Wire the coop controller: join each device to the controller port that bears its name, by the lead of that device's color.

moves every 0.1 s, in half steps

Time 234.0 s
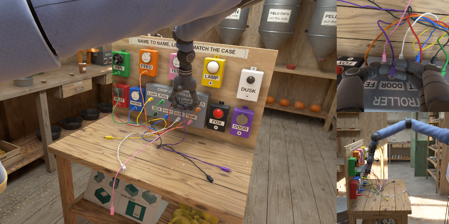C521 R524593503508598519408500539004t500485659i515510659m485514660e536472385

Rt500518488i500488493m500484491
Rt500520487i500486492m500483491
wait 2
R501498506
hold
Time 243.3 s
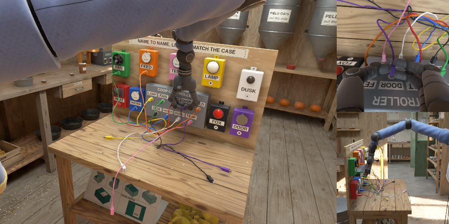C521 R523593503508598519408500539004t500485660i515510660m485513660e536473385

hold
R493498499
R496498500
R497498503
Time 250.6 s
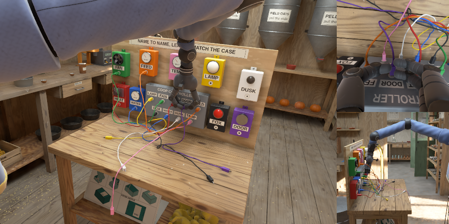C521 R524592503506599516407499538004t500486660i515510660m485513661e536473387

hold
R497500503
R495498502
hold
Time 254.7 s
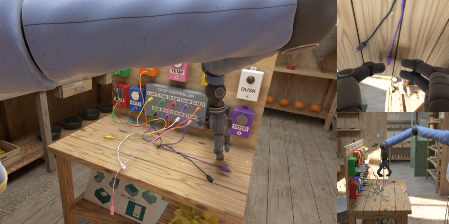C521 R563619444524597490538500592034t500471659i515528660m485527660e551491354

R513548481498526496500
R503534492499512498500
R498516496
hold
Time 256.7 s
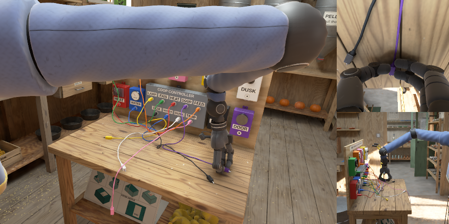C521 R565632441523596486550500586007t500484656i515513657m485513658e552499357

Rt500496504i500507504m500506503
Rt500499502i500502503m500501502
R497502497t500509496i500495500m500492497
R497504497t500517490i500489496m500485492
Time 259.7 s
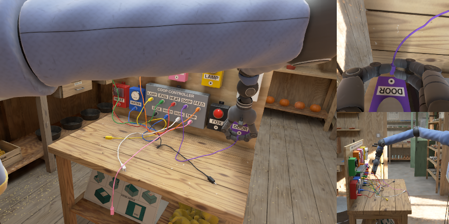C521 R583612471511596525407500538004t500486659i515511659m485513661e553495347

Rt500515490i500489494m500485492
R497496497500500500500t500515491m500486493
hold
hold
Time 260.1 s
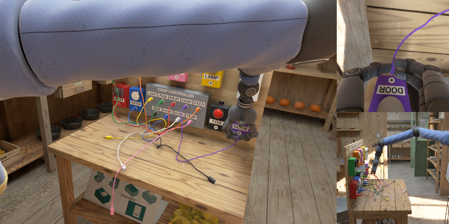C521 R584612471511596525407500537004t500485660i515511660m485513661e553495347

hold
R497494503502504499500
R497490508502508499500
R498492510
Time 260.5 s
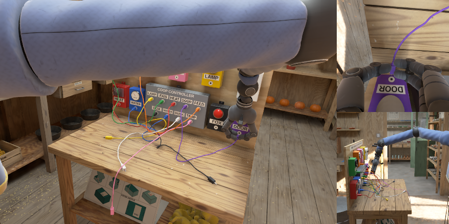C521 R583611473511596526408500540004t500485660i515511660m485513661e553495348

R501494513500502500500
R503496512
R502496510
R501496506
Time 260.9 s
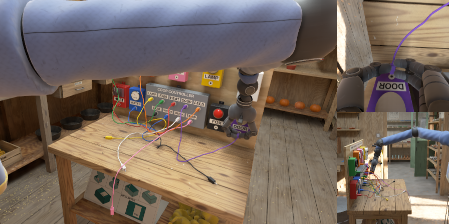C521 R585611475512596526409500541004t500485660i515511660m485513661e552495351

R501496506
hold
hold
hold
hold
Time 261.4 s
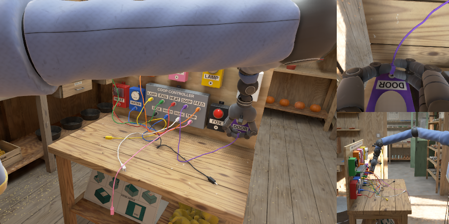C521 R585611476512596526409500541004t500485660i515511660m485513661e552495351

hold
R496494500
hold
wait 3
R499496503
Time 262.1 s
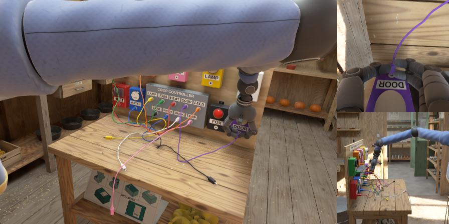C521 R585611476512596526409500541004t500485660i515511660m485513661e552495351

R501496506
R501496508t500516490m500485492
R501496508
R502496510t500518488i500487493m500484491
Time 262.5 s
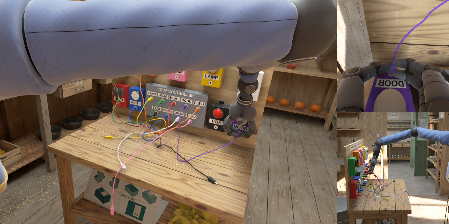C521 R585611477511596526409500541004t500485660i515511660m485513661e552495353

R505496511t500519487i500485492m500482490
Rt500520485i500485491
Rt500520486
Rm500481489
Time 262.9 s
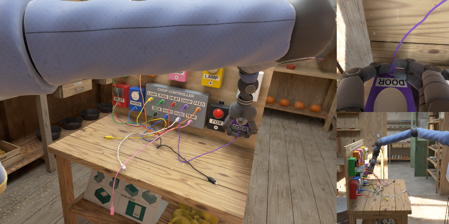C521 R586611478512596526409500541004t500485660i515511660m485513661e552495354

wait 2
R501496506
R501496508e497500517
R502496510e497500517
R503496512e497502517
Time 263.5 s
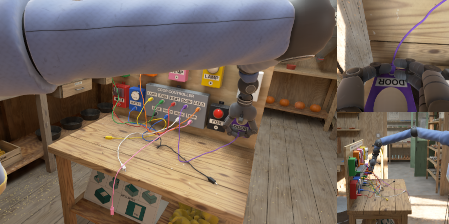C521 R586611478511596526409500541004t500485660i515511660m485513661e552495355

hold
R503496512
hold
hold
R500496504t500517487i500487492m500484491
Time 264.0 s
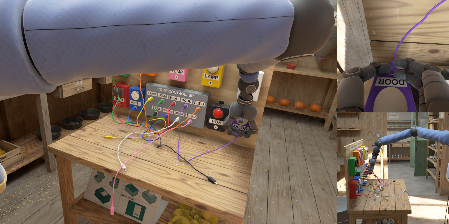C521 R586611478511596526409500540004t500485660i515511660m485513661e551494355

R497494499t500506494i500499497m500496496
Rt500491498i500512499m500509498
Rt500486500i500515500m500514499
Rt500484502i500517502m500516501
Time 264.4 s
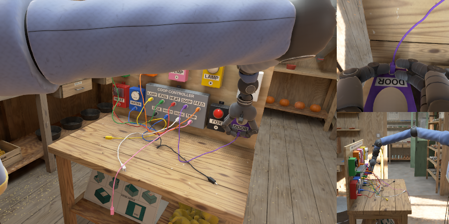C521 R586611479511596526409500541018t500479658i515519659m485519659e552494355

R494492496t500491501i500509501m500513501
R493490490500502500500t500497500m500508501
R494486481500504500500t500501499m500502500
R489474465500510500500m500498500
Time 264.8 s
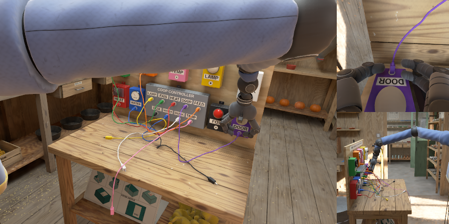C521 R585609477512596526409500542037t500470659i515528660m485531660e552494352

R482464449500518500500m500497500
R469460431500532500500
R457464418498548501500e505492438
R452480423499558503500e503494457
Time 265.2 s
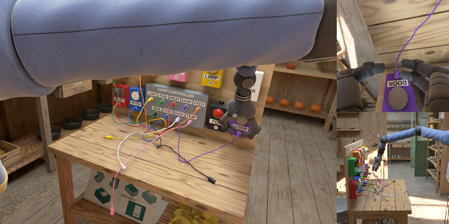C521 R580602462518596523422500563034t500471658i515528660m485528660e554491338

R452496432499566503500e501498478
R452512441498568501500
R453520449496568502500
R452524451497568503500
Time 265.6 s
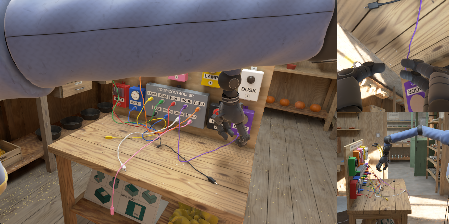C521 R571603449526596513457499590034t500471658i515528660m485528660e554492334

R453522453499568503500e500508524
R453524453498568501500e496490535
R453524453498568501500e493478538
R453524453496568502500e492478541
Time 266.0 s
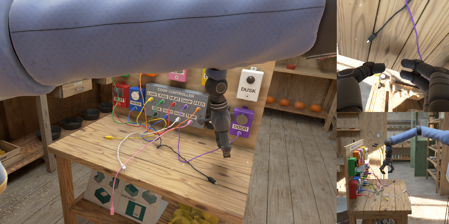C521 R560610437528596497514499599034t500471658i515528660m485528660e553490340

R455524454499568503500e493484534
R457530453499568503500e497500523
R460536454498568501500
R467542465498558501500
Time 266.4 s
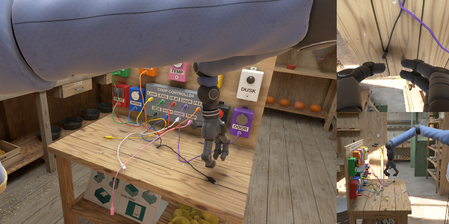C521 R552615427523596485556499583034t500471658i515528660m485528660e552489345

R475546474499546503500
R484542483501530502500
R490532493500516500500
R495516498
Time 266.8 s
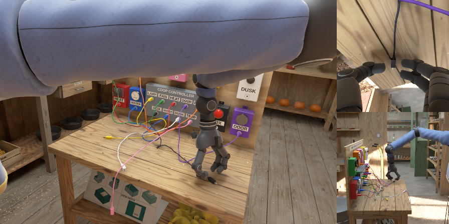C521 R548626422517596479579500562034t500471658i515528660m485528660e553496347

hold
R497496499500500500500
hold
R499498498t500503500i500496500m500496500
R500506500500498500500t500504500i500495500m500495500e500502504
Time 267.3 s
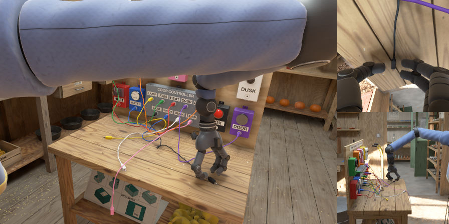C521 R548627422517596478580500560033t500472658i515527660m485527660e553496347

R501516502
R499520503500498500500t500503500i500495500m500495500
R497520499t500503500i500495500m500495500
R497514499m500495500
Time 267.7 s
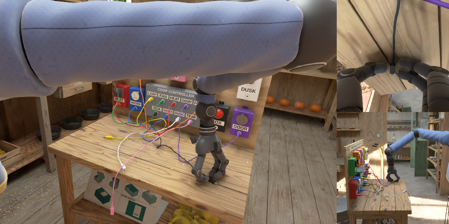C521 R548632423517596478579500562023t500476659i515521659m485521660e553498349

R497508499t500503500i500496501m500495500
Rt500504500m500495500
Rt500504500m500495500
Rt500504500i500498503m500495500
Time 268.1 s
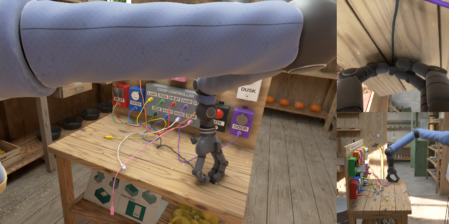C521 R549632423517596479579500561014t500480659i515517657m485515660e553498348

Rt500504500m500495500
Rt500501500i500498503m500495500
Rt500499500i500498503m500501500
Ri500498502
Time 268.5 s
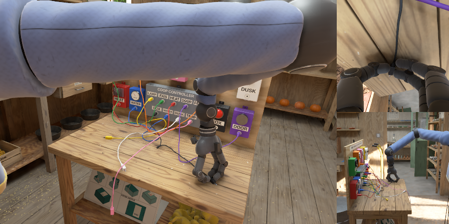C521 R549632423517596479579499561010t500482659i515515658m485512661e553498348

Ri500498502
Ri500498503
hold
Ri500498503
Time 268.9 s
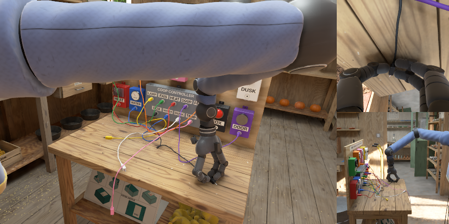C521 R549632423517596479579499561011t500481659i515514658m485514660e553498348

Rt500505498i500500501m500497499
Rt500512494i500495498m500491495
Rt500518489i500489495m500486492
Rt500518488i500487494m500484491
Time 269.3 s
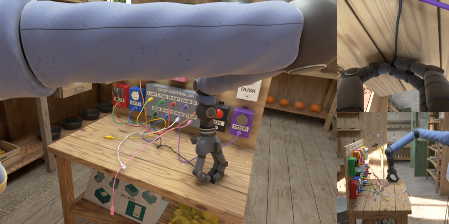C521 R549632423517596479579500561006t500484658i515513657m485513659e553498348

R495504494497498499500t500518489i500488495
R492504492496498500500
hold
R496506495498498501500t500518488i500488495m500483491
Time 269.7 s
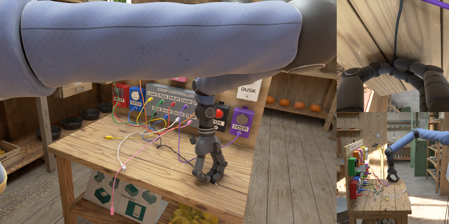C521 R548632423517596478578500562005t500485658i515512657m485513660e553498349

hold
hold
hold
hold
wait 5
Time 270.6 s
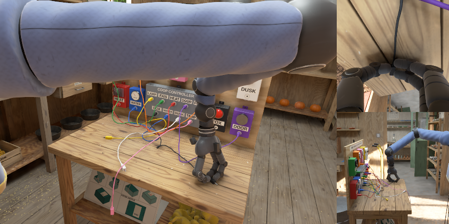C521 R548632423517596479578500563005t500485658i515511657m485513660e553498349

hold
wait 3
R496488495
R497470497
R496454502498490501500t500517489i500489495m500484492e498474495
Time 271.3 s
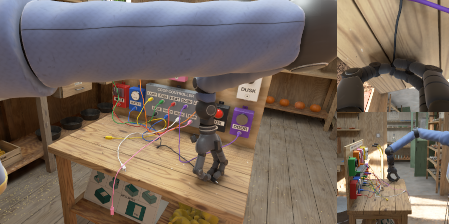C521 R548630422517596478578501563005t500485658i515511658m485513660e553497348

R495444509500478500500t500514491i500492496m500486493
R494442516500460500500t500514492i500492497m500487494
R492444521500444500500
R493446529501438502500t500515491i500491496m500486493e497470484
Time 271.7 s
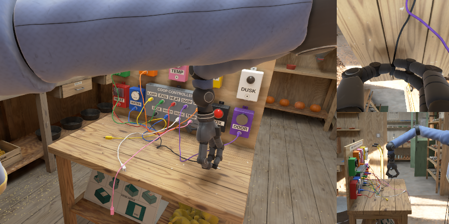C521 R547617426523596486551501586005t500485659i515511659m485513660e553490345

R495448537501434502500t500517489i500489494m500484492
R495450544501434502500t500519488i500488494m500482491
R494456546501434502500t500520487i500487493m500482490
R496464550501434502500e499488492
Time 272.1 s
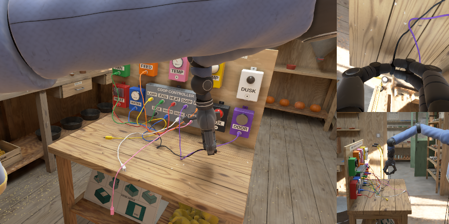C521 R547608435525597497509501600004t500485659i515511659m485513661e552485342

R498470554501436502500t500520486m500481489e498488496
R500478559501436502500e499496498
R503488560503434501500e500502500
R506498558503434501500
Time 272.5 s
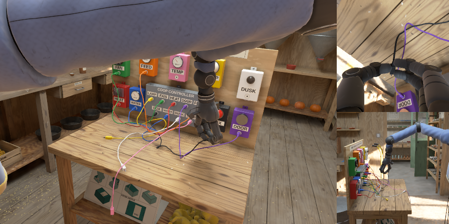C521 R547604449522597509460501592004t500485659i515511659m485513661e551482343

R511504559500434500500
R513512558500434500500e508540508
R513514558501434502500
R517514558501438502500
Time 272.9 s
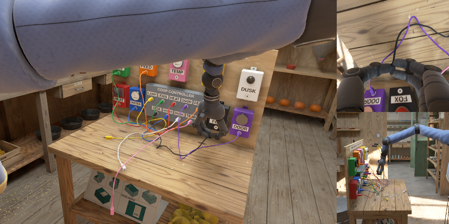C521 R551607464512598518417500555004t500485659i515511659m485513661e552487346

R520512564503444501500
R520514565502466499500
R521512563
R518510549e491510548
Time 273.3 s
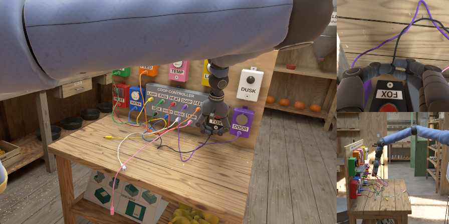C521 R556611478508598520407500537004t500485659i515511659m485513661e550489357

R512506532e493508534
R505500515t500519487i500487493m500482490e497510519
Rt500516490i500490495m500485492e500506504
R497496499502500499500t500515490
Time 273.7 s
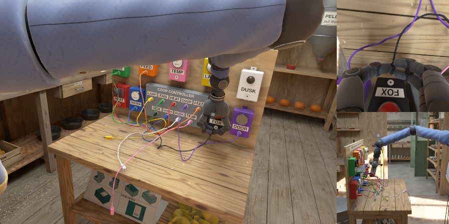C521 R557612481508598520407500537004t500485660i515511659m485513661e549490361

R497496499
hold
R499496503505500498500
R504492509515498493500
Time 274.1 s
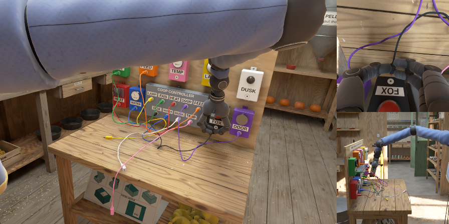C521 R558612482509597522407500537004t500485660i515511659m485513661e550490360

R506490513515498493500
R504494514t500516490m500484492
R502498514t500515490m500485492
R503498512502500499500
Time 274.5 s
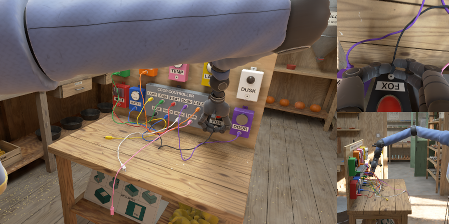C521 R559611485511595529407500536004t500485660i515511659m485513661e550491358

R501496508
R501494506500500500500
Rt500516489i500489494m500484491
R499498503
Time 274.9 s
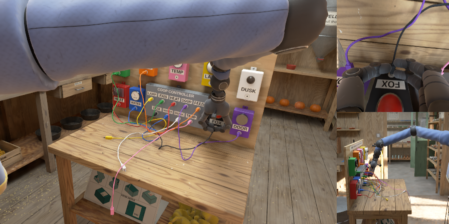C521 R560611487511595529407500536004t500485660i515511659m485513661e550492359

Rt500518488i500488493m500483490
Rt500520487i500486492m500481489
Rt500521486
R499498503
R501498506i500485491m500480488
R501498508
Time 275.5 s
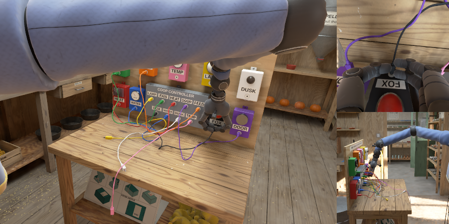C521 R560611487511595529407500536004t500486660i515511660m485513662e550492359

R502498510
R502498510
R503498512
R503498512
